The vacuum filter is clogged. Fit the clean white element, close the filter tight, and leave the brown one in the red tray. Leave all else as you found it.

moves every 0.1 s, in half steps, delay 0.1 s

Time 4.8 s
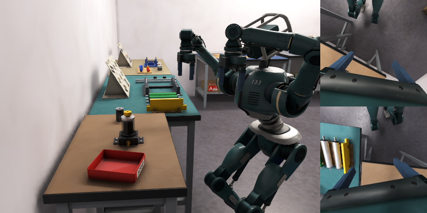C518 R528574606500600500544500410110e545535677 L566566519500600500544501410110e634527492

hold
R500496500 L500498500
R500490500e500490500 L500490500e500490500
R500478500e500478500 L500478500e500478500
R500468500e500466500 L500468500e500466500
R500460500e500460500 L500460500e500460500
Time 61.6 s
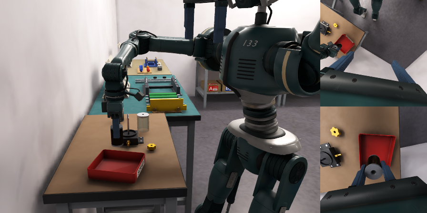C518 R458599465500600500510500401041e473525536 L521511413500600500544500410110e589471385

R499540503
R499518503
hold
hold
hold
R500516500
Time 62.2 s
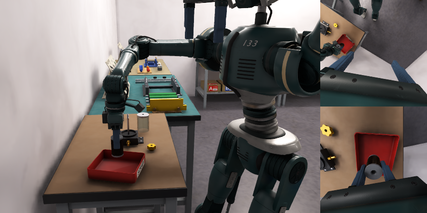C518 R458605466500600500510500401041e473528536 L521511413500600500544500410110e589471385

R500532500
R501548502
R501548502
R501540502
R500528500
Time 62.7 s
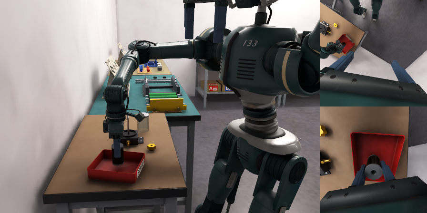C518 R458615466500600500510500400041e473533534 L521511413500600500544500410110e589471385

R500522500
R500518500
R500510500
hold
hold
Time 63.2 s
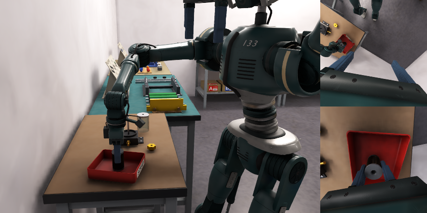C518 R458619466500600500510500401041e473535534 L521511413500600500544500410110e589471385

hold
R500504500
R500508500
R500500500
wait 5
R500500500500500500523
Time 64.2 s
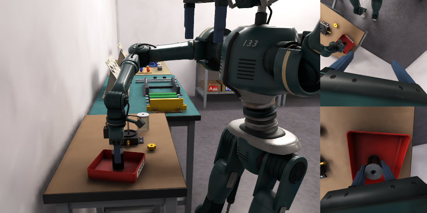C518 R458619466500600500510500400041e473535534 L521511413500600500544500410110e589471385

hold
hold
hold
hold
R500484500
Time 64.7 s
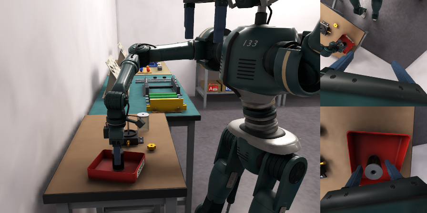C518 R458619466500600500510500400064e473535534 L521511413500600500544500410110e589471385

R500462500
R499432498
R500410500500500500506
R498398511
R498398524
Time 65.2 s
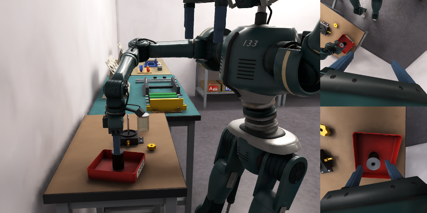C518 R458603466499600500510500401070e473526538 L521511413500600500544500410110e589471385

R493420553502502499500
R489446580502504499500
R485474600499504498500
R486490608499504498500e520492597
R485500611e526498595
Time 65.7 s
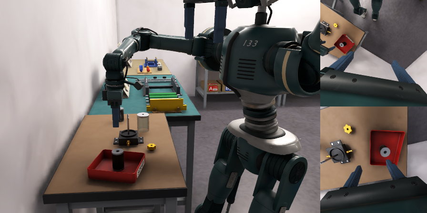C518 R456588481499600500508500400070e474521553 L521511413500600501544501410110e589471385

R485502611502504499500e532504593
R485502611502504499500e537508589
R486502613502504499500e541508583
R486502613502504499500e547508581
R485500611500504500500e549512574
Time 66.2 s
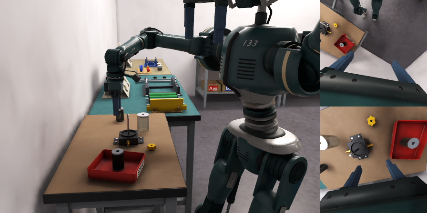C518 R451588513500600500505500400070e486522581 L521511413500600501544501410110e589471385

R485500611500504500500e550512567
R485502611
R485502611502504499500
R485500611
R485500611500504500500
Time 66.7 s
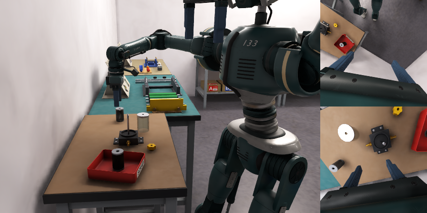C518 R447588542500600500501500400070e499526598 L521511413500600501544501410110e589471385

R485502611500504500500
R485502611502504499500
R485502611502504499500
R486504608500504500500
R486508608500504500500
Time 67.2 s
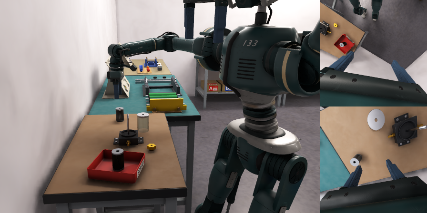C518 R443589568500600500498500400070e508528605 L521511413500600501544501410110e589471385

R489528592
R490552569502502499500
R495562540
R498554518
R499534504
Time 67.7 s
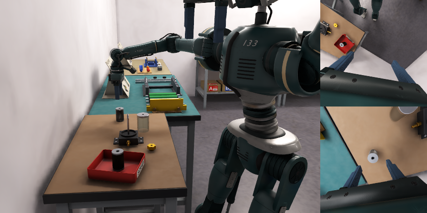C518 R440599589500600500496500400070e512530606 L521511413500600500544500410110e589471385

hold
hold
hold
R500522500
R499546498500500500494
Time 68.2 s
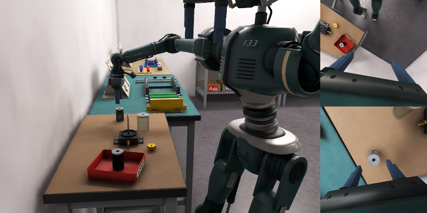C518 R440602589500600500496500400070e511530606 L521511413500600500544500410110e589471385

R499562498
R499562498
R502558499
R500546500
R501526502
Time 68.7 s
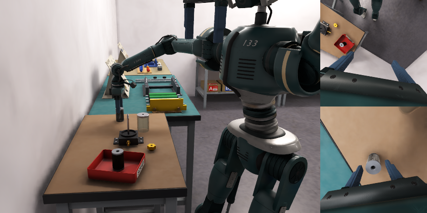C518 R440617589500600500496500400064e506532603 L521511413500600500544500410110e589471385

hold
R500500500
hold
R500500500500500500470
R500500500
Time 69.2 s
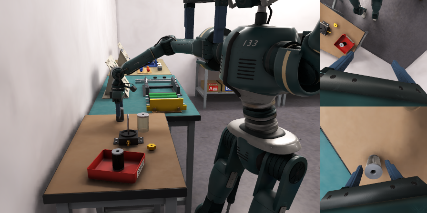C518 R440620589500600500496500400063e506532603 L521511413500600500544500410110e589471385

hold
hold
hold
hold
R500496500500500500492
R500478500
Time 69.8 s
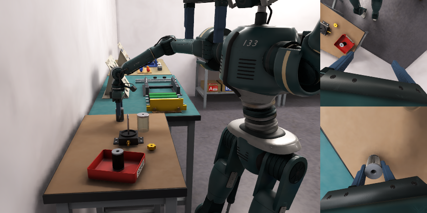C518 R440620589500600500496500400041e506532603 L521511413500600500544500410110e589471385

R500454500
R500424500
R499402498
R500390494498500501500
R504392486
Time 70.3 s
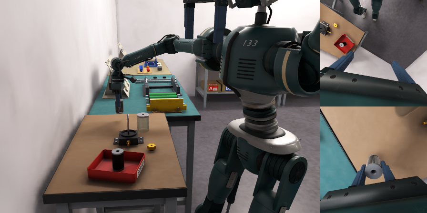C518 R440602589500600500496500400041e512530607 L521511413500600500544500410110e589471385

R511402465499498498500
R519420437499496498500
R525448411500494500500
R529472399500494500500
R531490392499494498500
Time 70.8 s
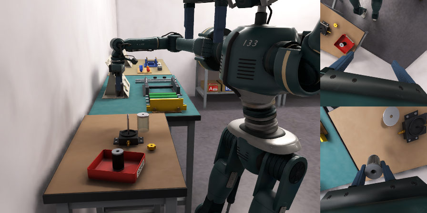C518 R445582574499600500499500400041e512529607 L521511413500600500544500410110e589471385

R532498390499494498500
R532500390499492498500
R532498390498492501500
R532498390498492501500e457486468 Le500500500
R533500392498494501500e453480461
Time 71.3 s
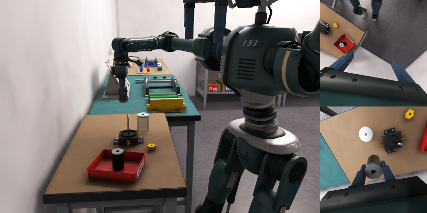C518 R453581546500600500505500400041e503527601 L521511413500600500544500410110e589471385

R528500402498494501500e452484457
R525506418499494498500
R516518448
R508526474
R504520492
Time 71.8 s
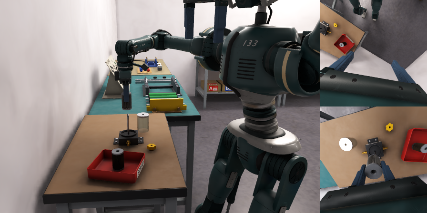C518 R460583526500600500510500400041e494525592 L521511413500600500544500410110e589471385

R501508497
hold
hold
R499508503
R499516503
R501522502
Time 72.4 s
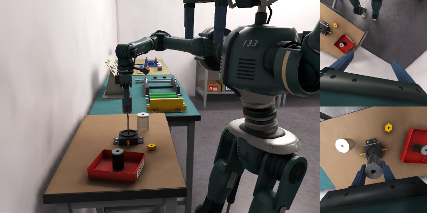C518 R460585525500600500510500400041e494526592 L521511413500600500544500410110e589471385

R500524500
R499538498
R500554500
R500566500
R500568500
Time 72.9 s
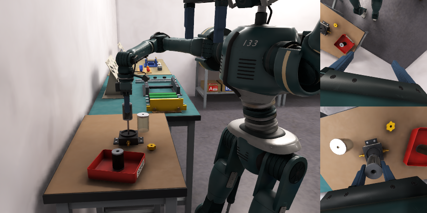C518 R460596525500600500510500400041e493529591 L521511413500600500544500410110e589471385

R500562500
R500552500
R500538500
R500526500
R500512500
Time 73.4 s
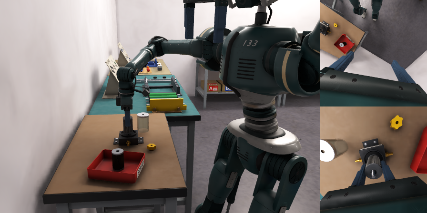C518 R460610525500600500510500400041e491532589 L521511413500600500544500410110e589471385

hold
R500500500
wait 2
R500504500
R500508500
R500500500
hold
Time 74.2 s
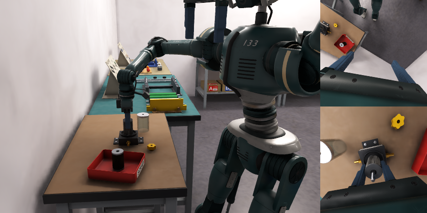C518 R460611525500600500510500400041e491533589 L521511413500600500544501410110e589471385

hold
hold
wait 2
R500500500500500500525
hold
hold
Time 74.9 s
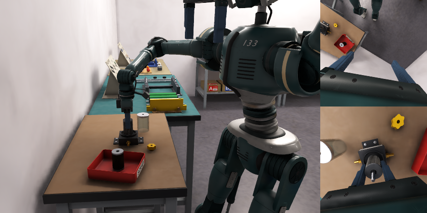C518 R460611525500600500510500400050e491533589 L521511413500600500544500410110e589471385

hold
hold
hold
R500498500
R500480500
R500456500
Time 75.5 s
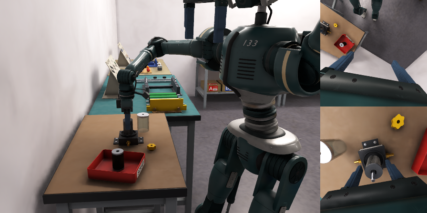C518 R460611525500600500510500400066e491532590 L521511413500600500544500410110e589471385

R500428500
R501410502500500500519
R505414513
R515434531
R528464558
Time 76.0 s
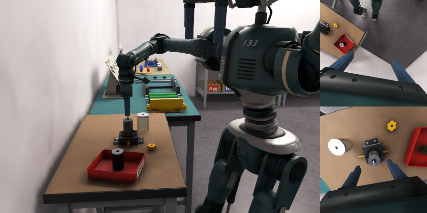C518 R461591527500600499510499400084e496528595 L521511413500600501544501410110e589471385

R538488580
R543502595
R546508596
R541524583
R533542565
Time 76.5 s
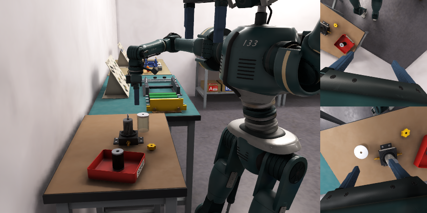C518 R469589546500600499510499400085e513530608 L521511413500600501544501410110e589471385

R517550538
R508548518
R501530504
hold
hold
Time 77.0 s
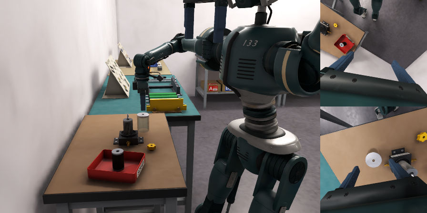C518 R474600556500600500510500400085e522530612 L521511413500600500544500410110e589471385

hold
R500520500
R501542502500498500495
R501558502
R501560502
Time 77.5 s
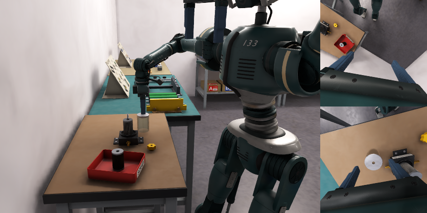C518 R474605556500600500510500401080e521530611 L521511413500600500544500410110e589471385

R500554500
R500544500
R500526500
hold
R500500500
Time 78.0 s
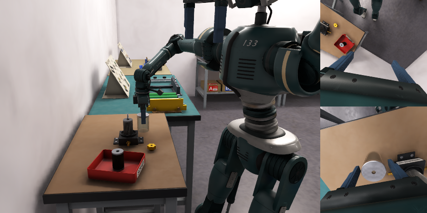C518 R474616556500600500510500401080e517531609 L521511413500600500544500410110e589471385

hold
R500500500500500500471
hold
hold
hold
hold
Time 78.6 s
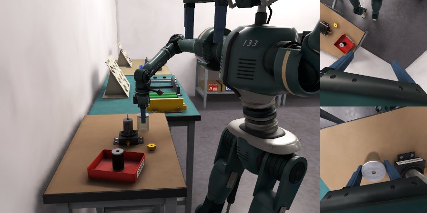C518 R474616556500600500510500401058e517531609 L521511413500600500544500410110e589471385

hold
R500496500
R500480500500500500492
R500458500
R499430498e522500507
R499410498e524502509
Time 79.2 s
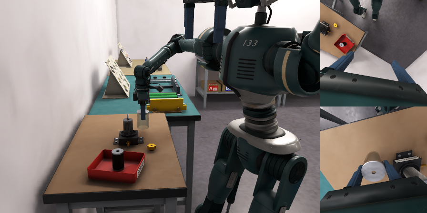C518 R474608556500600500510500401057e520530611 L521511413500600500544500410110e589471385

R497398499e522502507
R497396497501502497500e511500502
R493400485e489502493
R485408469
R473430446
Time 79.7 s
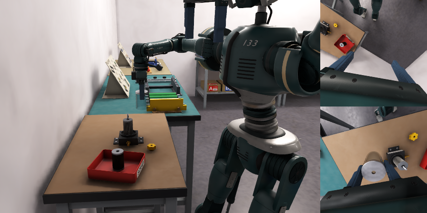C518 R472582553501600500510500400057e520530611 L521511413500600500544500410110e589471385

R463452424
R456474409
R456488407
R463500415
R468512431
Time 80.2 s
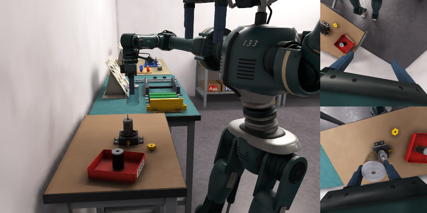C518 R463576531501600501510500400057e498526597 L521511413500600500544500410110e589471385

R478536455
R490558476
R497570492
R500568500
R501564502
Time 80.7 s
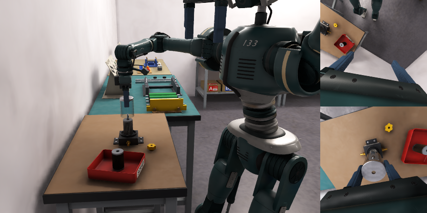C518 R460589525501600500510500400057e493529591 L521511413500600500544500410110e589471385

R501560502e495506498
R501550502
R500540500
R502524499
hold
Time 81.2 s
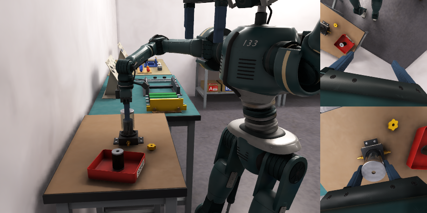C518 R460602525501600500510500400057e492531590 L521511413500600500544500410110e589471385

hold
hold
R501502502
R503508501
R503510501
R503510501
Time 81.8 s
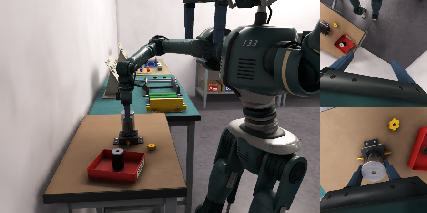C518 R460603525501600500510500400057e492531591 L521511413500600500544500410110e589471385

R500510500
R500510500
R500510500
R500510500
R500510500
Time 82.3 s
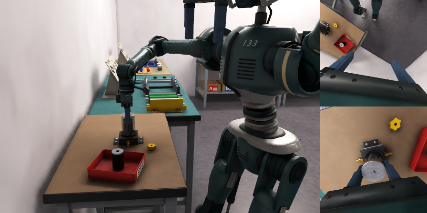C518 R460606525501600500510500400057e492532590 L521511413500600500544500410110e589471385

R500510500
R500510500
R500508500
R500504500
R500504500
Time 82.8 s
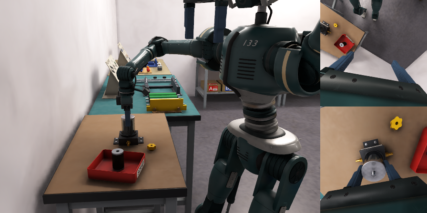C518 R460608525501600500509500400057e492532590 L521511413500600500544500410110e589471385

hold
hold
R500500500
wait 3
R500500500500500500522
hold
hold
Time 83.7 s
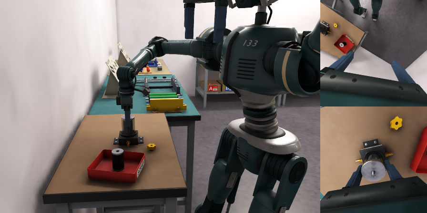C518 R460608525501600500509500400071e492532590 L521511413500600500544500410110e589471385

hold
hold
hold
R500494500
R500476500
R500452500
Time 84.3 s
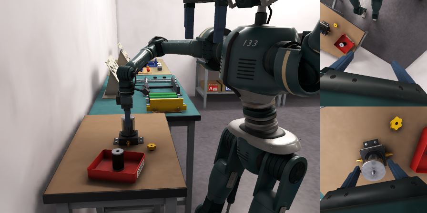C518 R460606525501600500510500400079e492532590 L521511413500600500544500410110e589471385

R499426498
R506418494500500500480
R521432480
R541458465
R562482445
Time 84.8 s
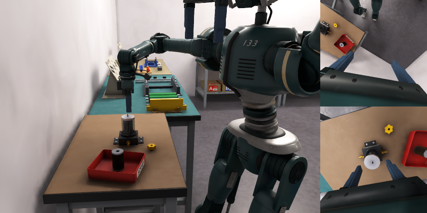C518 R464589522501600500510500400061e492528591 L521511413500600500544500410110e589471385

R576500436
R581514432e467496454
R574530437500500500500
R560554448
R543578464
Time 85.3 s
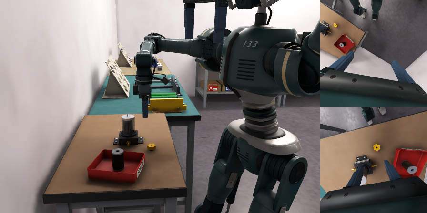C518 R483594506500600501510501400059e484529580 L521511413500600501544501410110e589472386

R524592483
R509588495
R502570499
R500544500
R500522500
